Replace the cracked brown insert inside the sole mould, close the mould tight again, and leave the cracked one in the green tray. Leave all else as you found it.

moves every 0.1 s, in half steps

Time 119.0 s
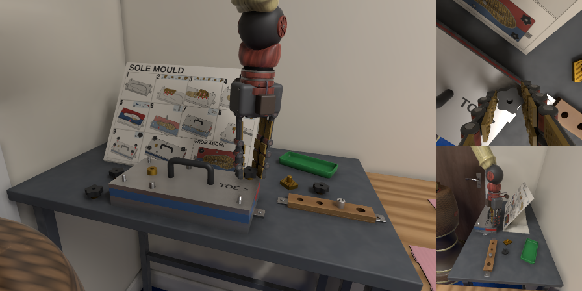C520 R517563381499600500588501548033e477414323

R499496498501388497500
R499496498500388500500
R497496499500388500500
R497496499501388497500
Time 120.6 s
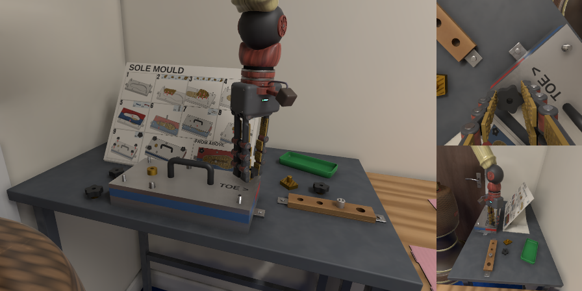C520 R517563381500600500418500443033e477414323

R496496498502388499500
R496494498501388497500
R496494498501396497511
R496496498502432499500
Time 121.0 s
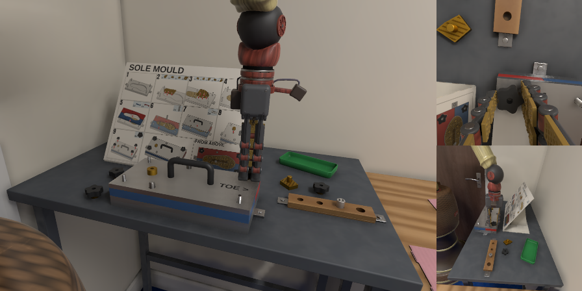C520 R517563381500600500487500401033e477414323

R496496498500470500500
hold
hold
hold
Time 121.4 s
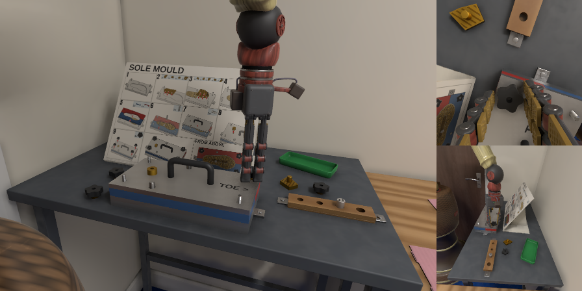C520 R517563381500600499509499400044e477414323

R499496498
hold
hold
R499496498502546499500
R499496498502594499500
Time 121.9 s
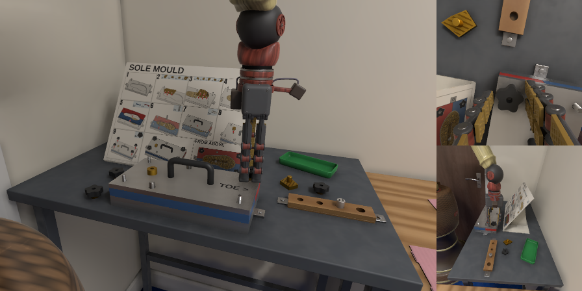C520 R517563381501600500485500401044e477414323

R499496498501612502500
R497498499501612502500
R499498498500612500500
R498498497500612500500
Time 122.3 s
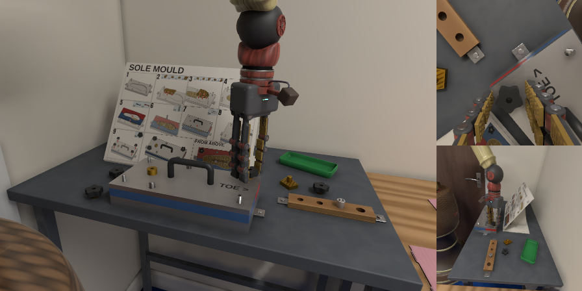C520 R517563381500600500417500445044e477414323

R499496498500612500500
R499496498500612500500
R497496499500612500500
R496496498501612502500
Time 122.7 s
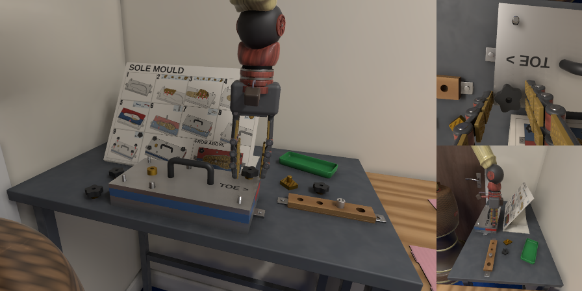C520 R517563381500600499403500525044e477414323

R498496497501610502500
R498496497500612500500
R499498498500612500500
R499498498500612500500
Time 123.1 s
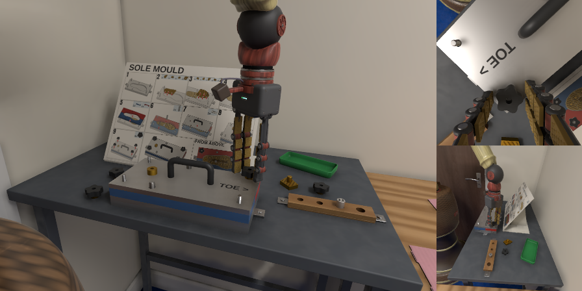C520 R517563381500600500445500583044e477414323

R499496498500612500500
R497496499500612500500
R496496498502612499500
R498496497503612501500
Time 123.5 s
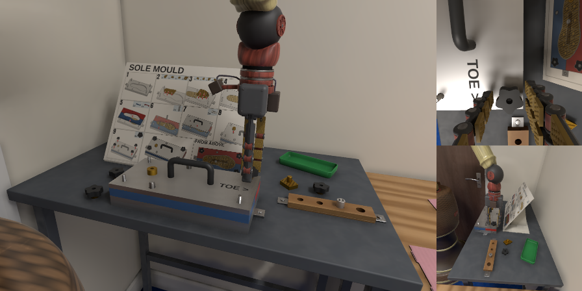C520 R517563381500600500525500597044e477414323

R499496498501612502500
R499496498500612500500
R497498499500610500500
R497496499500610500479
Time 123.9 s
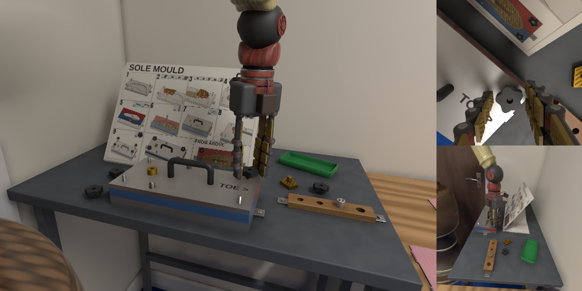C520 R517563381500600500589500546044e477414323

R499496498500612500500
R499496498502604499500
R496498498502566499500
R497496499500524500500
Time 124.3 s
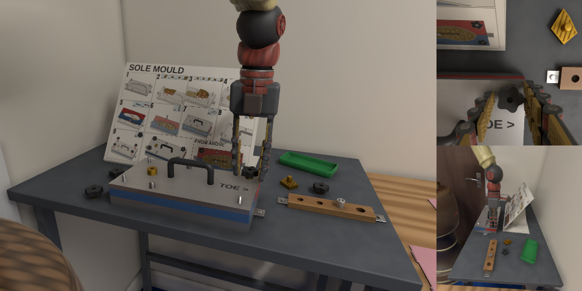C520 R517563381500600500597500477037e477414323

hold
hold
hold
hold
